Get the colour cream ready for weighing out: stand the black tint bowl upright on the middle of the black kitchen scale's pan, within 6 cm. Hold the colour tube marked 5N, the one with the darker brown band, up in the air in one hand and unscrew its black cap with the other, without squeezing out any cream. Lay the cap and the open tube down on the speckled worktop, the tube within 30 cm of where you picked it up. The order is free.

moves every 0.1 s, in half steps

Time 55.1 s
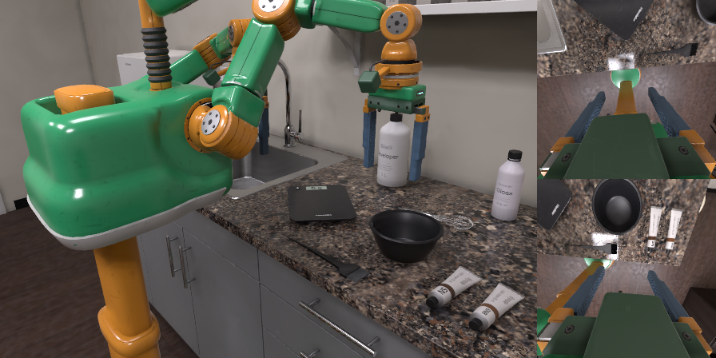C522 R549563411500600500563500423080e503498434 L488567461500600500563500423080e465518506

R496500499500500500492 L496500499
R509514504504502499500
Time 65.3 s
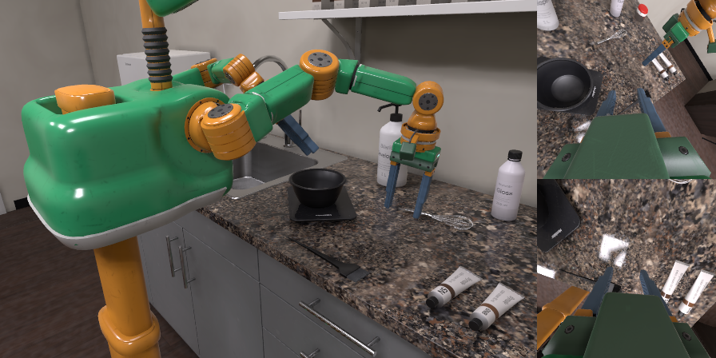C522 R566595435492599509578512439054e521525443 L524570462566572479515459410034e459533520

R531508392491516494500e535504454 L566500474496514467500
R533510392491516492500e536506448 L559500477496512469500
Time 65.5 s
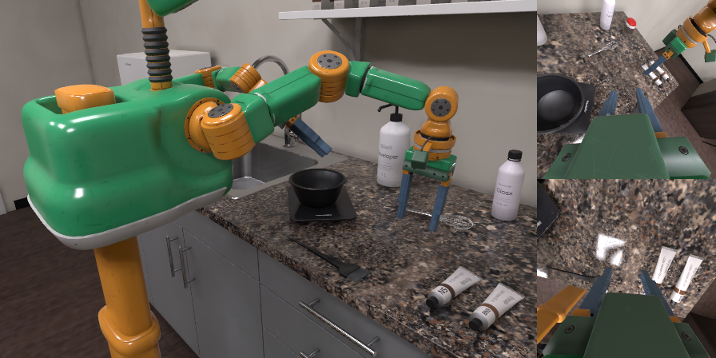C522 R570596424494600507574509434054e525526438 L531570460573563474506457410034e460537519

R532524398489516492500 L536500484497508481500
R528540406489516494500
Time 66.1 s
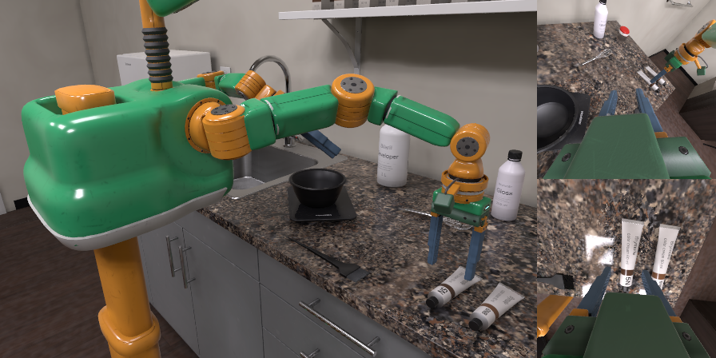C522 R577608403499600500566501425057e533534426 L534570458576559472501456410034e461540519

hold
hold
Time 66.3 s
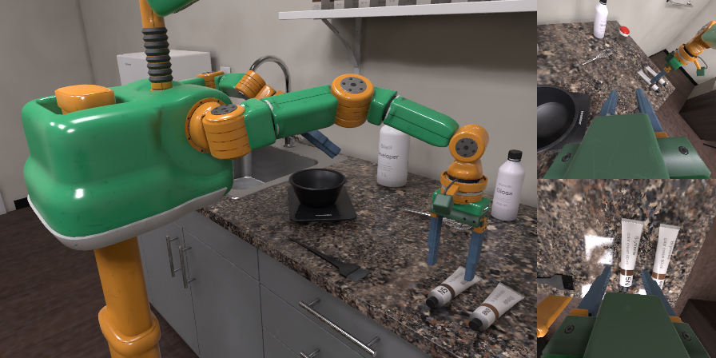C522 R577608403500600500566500425057e533535426 L534570458576559472501456410034e461540519

R496498499
hold
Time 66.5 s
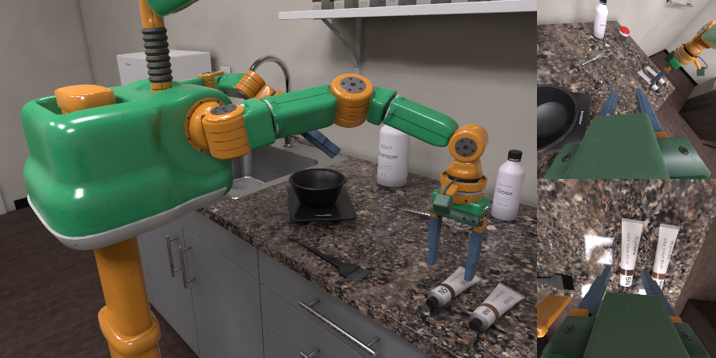C522 R577608403500600500566500425057e533535427 L534570458576559472501456410034e461540519

hold
hold
hold
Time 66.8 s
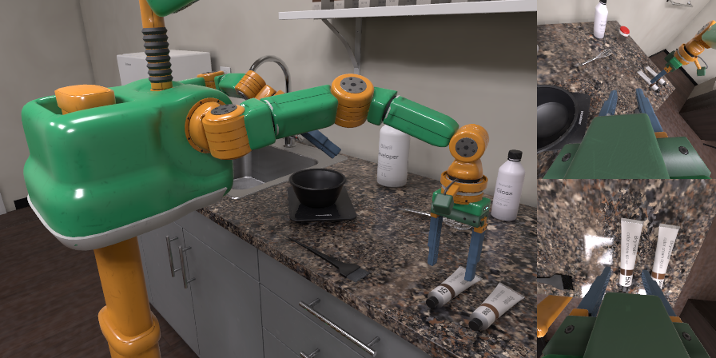C522 R577608403500600500566500425057e533535426 L534570458576559472501456410034e461540519

hold
hold
L495500503
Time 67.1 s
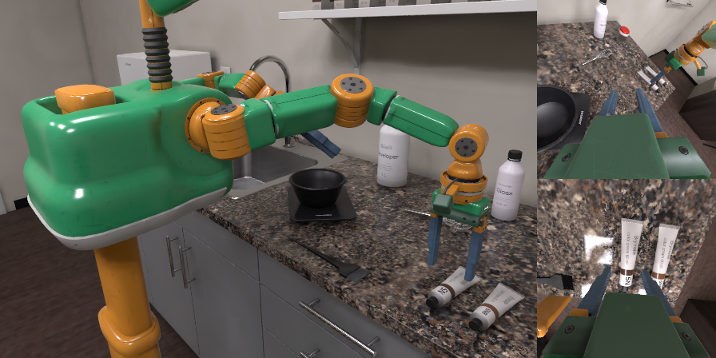C522 R577608403500600500566500425057e533535427 L534570458576559472501456410034e461540519

hold
hold
hold
